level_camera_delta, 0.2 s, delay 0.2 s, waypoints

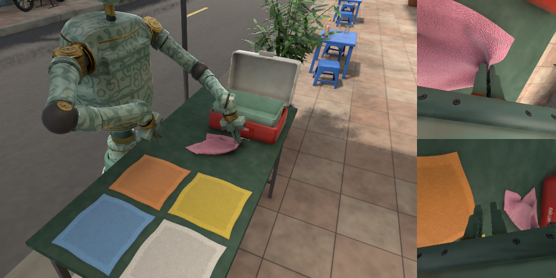R -200 706 979, 20 88 43, 37 -48 80, 15. L 155 795 1086, 30 95 -13, 86 -33 -40, 3. Base. Camera 854, 1 59 81, 100 -2 0

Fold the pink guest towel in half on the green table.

R500500499 L527518489501500502499 B500500500
